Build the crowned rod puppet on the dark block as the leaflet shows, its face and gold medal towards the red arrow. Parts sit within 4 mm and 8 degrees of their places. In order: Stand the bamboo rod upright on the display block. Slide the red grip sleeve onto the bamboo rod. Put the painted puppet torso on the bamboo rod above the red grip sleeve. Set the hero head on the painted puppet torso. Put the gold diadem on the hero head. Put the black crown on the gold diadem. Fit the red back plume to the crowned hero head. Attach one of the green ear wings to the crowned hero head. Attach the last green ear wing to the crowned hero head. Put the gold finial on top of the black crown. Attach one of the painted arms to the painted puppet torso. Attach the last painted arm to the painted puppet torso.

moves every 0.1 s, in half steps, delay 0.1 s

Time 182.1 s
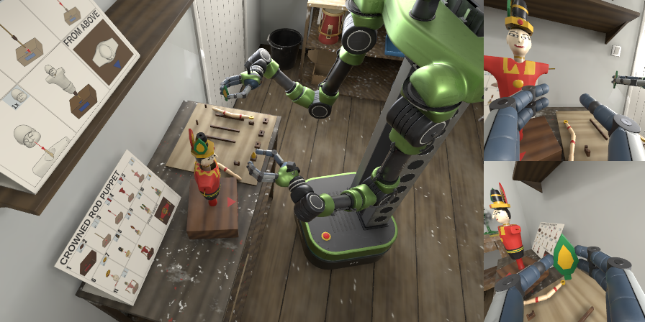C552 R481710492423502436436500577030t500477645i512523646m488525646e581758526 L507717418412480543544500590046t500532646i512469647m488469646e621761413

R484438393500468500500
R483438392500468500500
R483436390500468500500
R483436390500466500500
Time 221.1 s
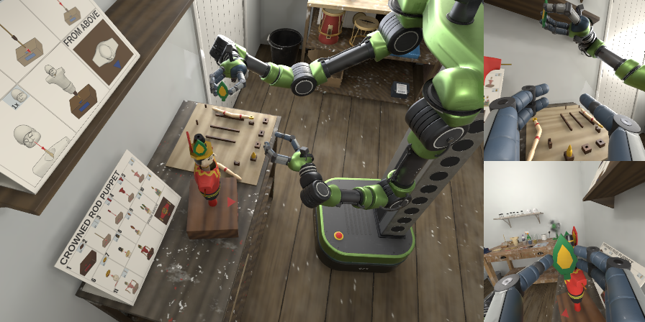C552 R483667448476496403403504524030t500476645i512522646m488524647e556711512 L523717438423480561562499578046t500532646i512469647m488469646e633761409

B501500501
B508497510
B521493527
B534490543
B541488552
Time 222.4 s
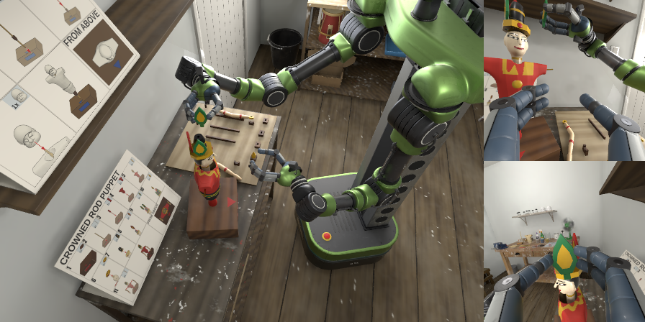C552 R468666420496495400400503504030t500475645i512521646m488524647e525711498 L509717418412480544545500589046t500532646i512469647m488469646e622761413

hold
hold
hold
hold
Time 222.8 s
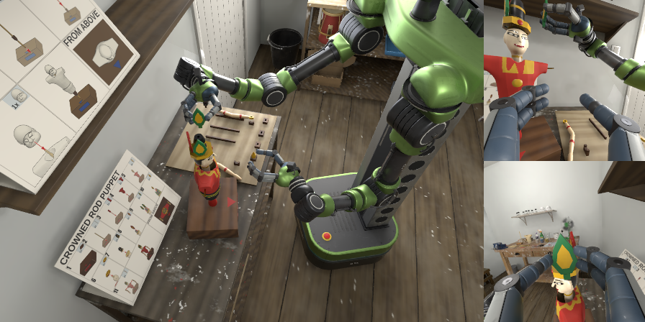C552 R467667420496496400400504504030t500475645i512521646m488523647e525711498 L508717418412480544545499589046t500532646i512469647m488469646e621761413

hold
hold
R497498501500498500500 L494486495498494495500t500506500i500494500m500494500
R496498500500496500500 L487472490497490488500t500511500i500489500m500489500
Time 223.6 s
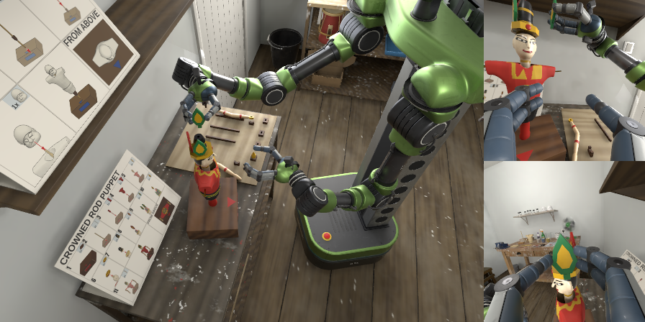C552 R466667420498496400400504502030t500475645i512521646m488523647e524709498 L504711415407491536536497593066t500542646i512459647m488459646e617761410

L461432470494472471500
L461432470494472471500
L461432470494472471500
L461434470494472471500
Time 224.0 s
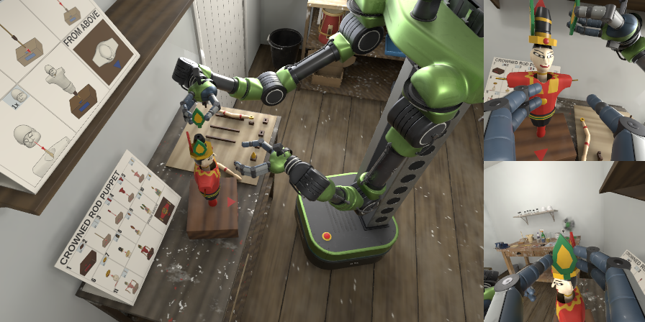C552 R466667420498496400400504502030t500475645i512521646m488523647e524709498 L497700409403509520520496598068t500543646i512458646m488458646e601759404

L458436471493474472500
L453442473495476473500
L451462481496482480500
L454482489497488488500
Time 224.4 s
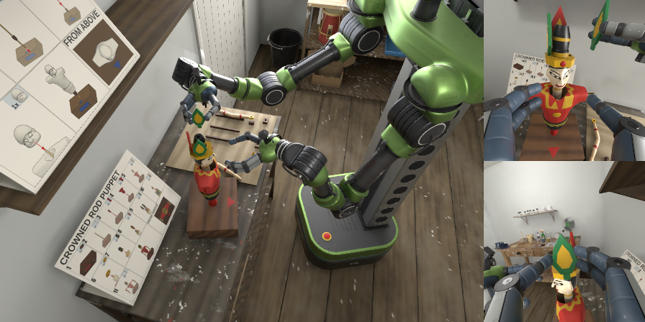C552 R466667420498496400400504502030t500475645i512521646m488523647e524709498 L488689403404527504504497600068t500543646i512458646m488458646e580750397

L470496497
hold
hold
hold
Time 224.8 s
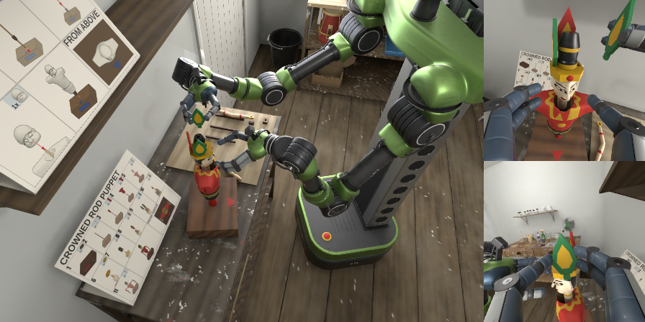C552 R466667420498496400400504502030t500475645i512521646m488523647e524709498 L482687401405532499498498600068t500543646i512458646m488458646e572746396

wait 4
L503498504
hold
hold
hold
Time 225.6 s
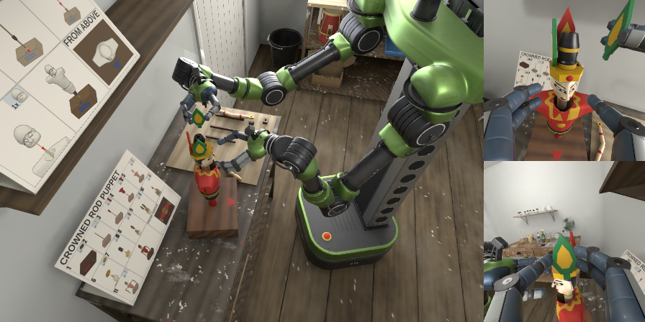C552 R466667420498496400400504502030t500475645i512521646m488523647e524709498 L482687402405532499498499600068t500543646i512458646m488458646e573746397

L482504500498498499500
L462510500
L451516501
L453516500500498500500
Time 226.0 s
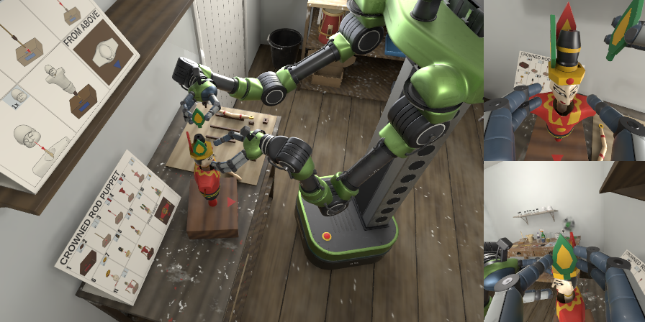C552 R466667420498496400400504502030t500475645i512521646m488523647e524709498 L478688402406533498498499600068t500543646i512458646m488458646e572746397

L458514500
L464510501
L476506500
hold
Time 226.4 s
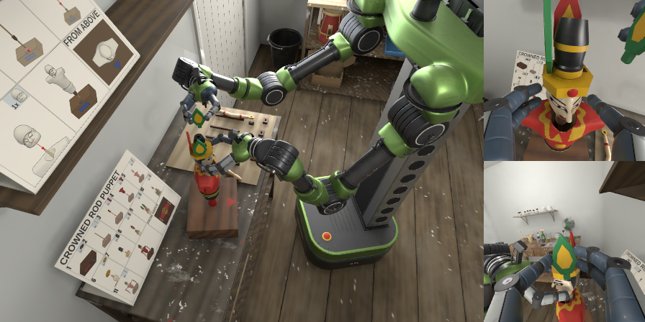C552 R466667420498496400400504502030t500475645i512521646m488523647e524709498 L470691401406533497497499600068t500543646i512458646m488458646e570745398

hold
Lt500496500i500504500m500504500
Lt500495500i500505500m500505500
Li500505500
Lt500495500i500505500m500505500
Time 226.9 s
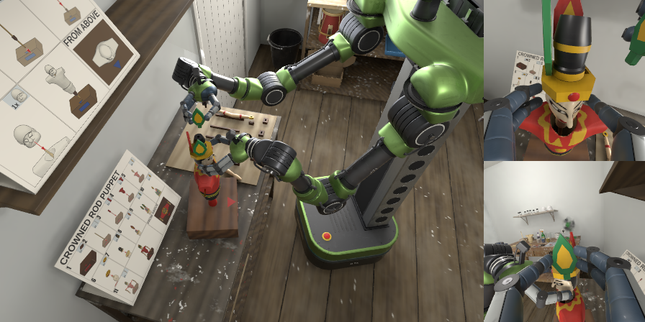C552 R466667420498496400400504502030t500475645i512521646m488523647e524709498 L469691401406533497497499600063t500540646i512460647m488461646e569745398

Lt500495500i500505500m500505500
Lt500495500i500505500m500505500
Lt500495500i500505500m500505500
Lt500495500i500505500m500505500
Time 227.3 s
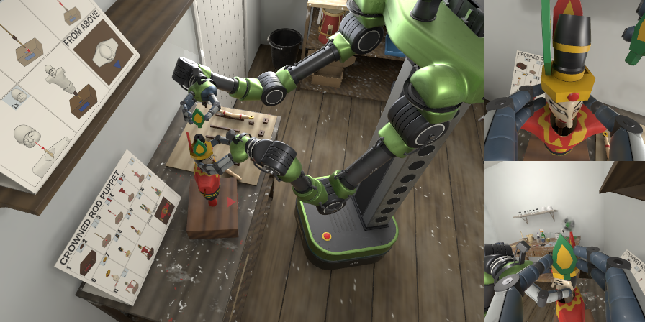C552 R466667420498496400400504502030t500475645i512521646m488523647e524709498 L469691401406533497497499600052t500535646i512466647m488466646e569745398

Lt500499500i500505500m500505500
Li500499500m500505500
Li500499500m500505500
Li500499500m500505500
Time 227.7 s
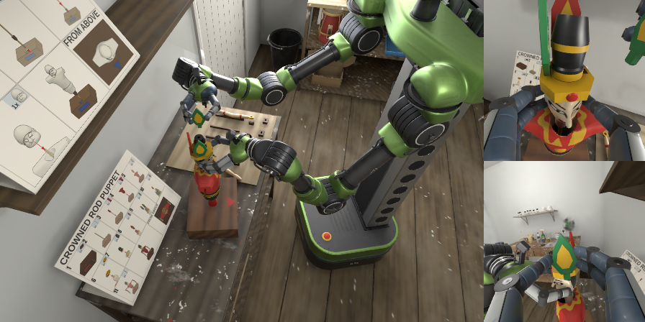C552 R466667420498496400400504502030t500475645i512521646m488523647e524709498 L469691401406533497497499600047t500534646i512468647m488471646e569745398

Lt500495499i500504500m500502500
Lt500490498i500508499m500504499
Lt500487497i500510498m500507498
Lm500508498
Li500510498m500509498
Lt500489498i500510498
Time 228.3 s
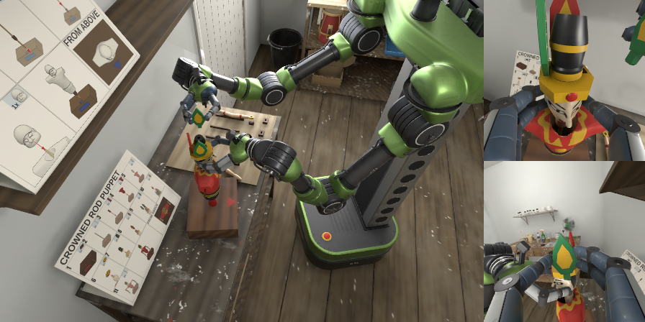C552 R466667420498496400400504502030t500475645i512521646m488523647e524709498 L469692401406533497497499600043t500531645i512469647m488473646e569745398

hold
hold
L503498504500502500500
L503498504500506500500
L504498502497506501500
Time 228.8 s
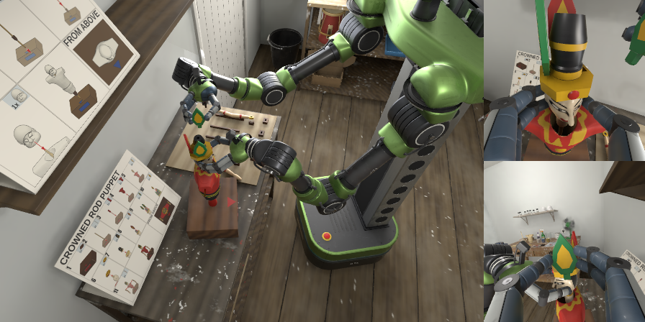C552 R466667420498496400400504502030t500475645i512521646m488523647e524709498 L469692401406533498497499600043t500531645i512469647m488473646e569745398

L502498501497508501500
hold
L501498503500508500500
L503498504500508500500
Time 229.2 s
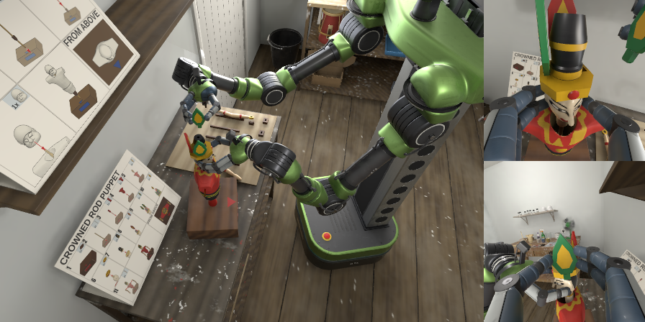C552 R466667420498496400400504502030t500475645i512521646m488523647e524709498 L469692401405533501501500600043t500531645i512469647m488473646e569744397

L504498502497508501500
L504498502497506501500
L502498501497506501500
L501498503500506500500
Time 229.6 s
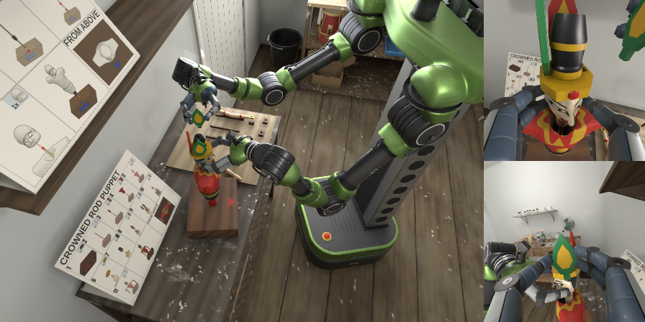C552 R466667420498496400400504502030t500475645i512521646m488523647e524709498 L469692402406532505505501600043t500531645i512469647m488473646e569744396

L501498503500508500500
L503498504500508500500
L504498502497508501500
L503498504497506501500
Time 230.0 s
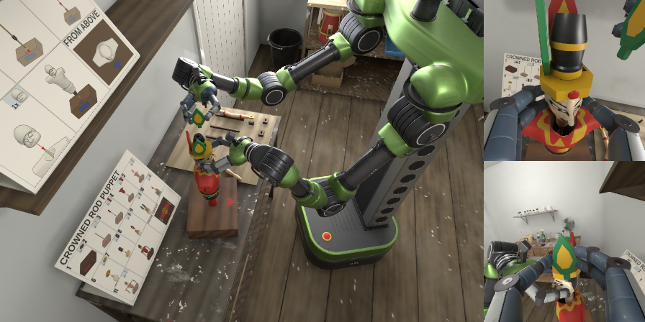C552 R466667420498496400400504502030t500475645i512521646m488523647e524709498 L469692402406532509510501599043t500531645i512469647m488473646e568743395

L501498503497506501500
L501498503500506500500
L502498501500508500500
L504498502498508499500
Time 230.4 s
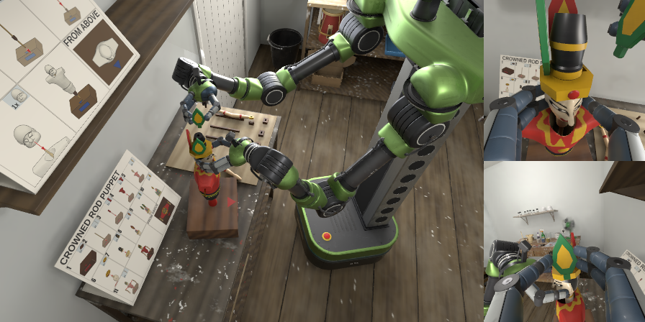C552 R466667420498496400400504502030t500475645i512521646m488523647e524709498 L469692402406532513514502599043t500531645i512469647m488473646e568743394

L504498502497508501500
hold
L501498503499506502500
hold
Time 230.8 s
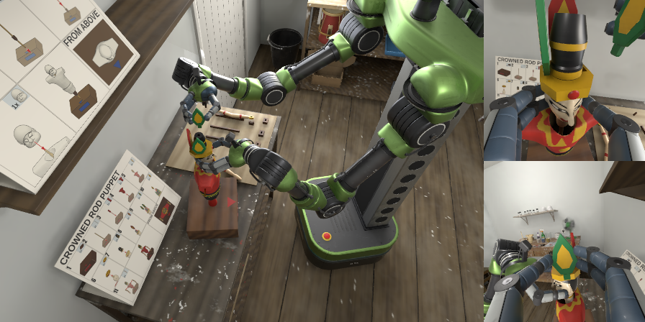C552 R466667420498496400400504502030t500475645i512521646m488523647e524709498 L469692402407532516518503598043t500531645i512469647m488473646e567742393

hold
L504498500
L505498498
hold
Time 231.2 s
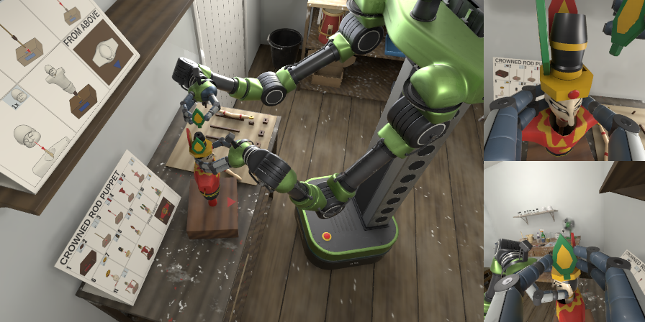C552 R466667420498496400400504502030t500475645i512521646m488523647e524709498 L469692402407532518520504598043t500531645i512469647m488473646e567742393

L503498499
hold
hold
R504502486497498501500
R506504469
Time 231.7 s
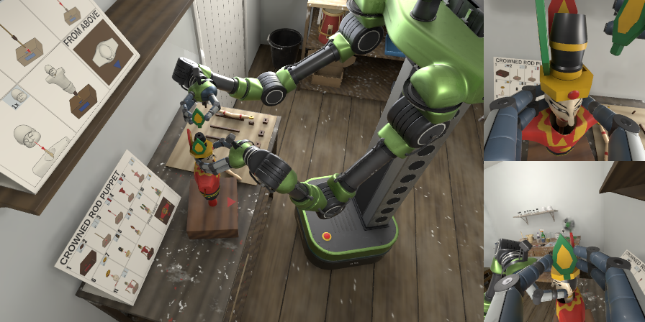C552 R466667420498496400400504502030t500475645i512521646m488523647e524709498 L470692402407532518520504598043t500531645i512469647m488473646e567742393

R505508456497496501500
R505510456497496501500
R505514467
R505514480500500500500
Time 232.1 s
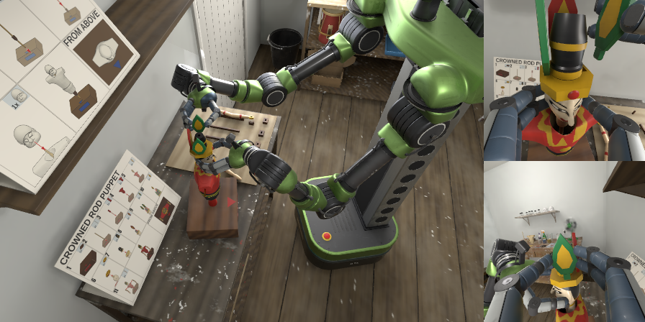C552 R467669413500494400400504500030t500475645i512521646m488523647e524708494 L470692402407532518520504598043t500531645i512469647m488473646e567742393

R504508491
hold
hold
hold
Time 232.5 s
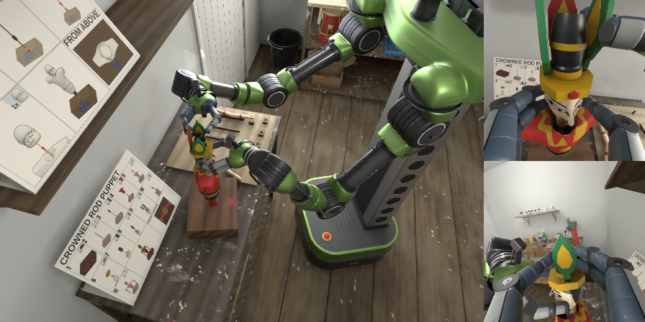C552 R467671410500494400400504500030t500475645i512521646m488523647e525708493 L470692402407532518520504598043t500531645i512469647m488473646e567742393

hold
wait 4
R504500502
R504502502502498501500
R504504502
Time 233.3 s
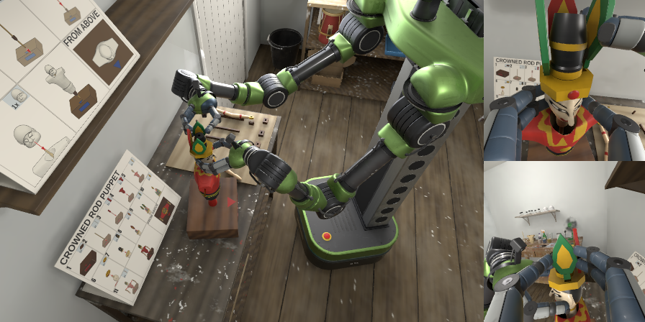C552 R467671410500494400400504500030t500475645i512521646m488523647e525708493 L470692402407532518520504598043t500531645i512469647m488473646e567742393

R504504502503498499500
R502506501503500499500 Lt500490498m500509498
R502508501504500500500
R502510501
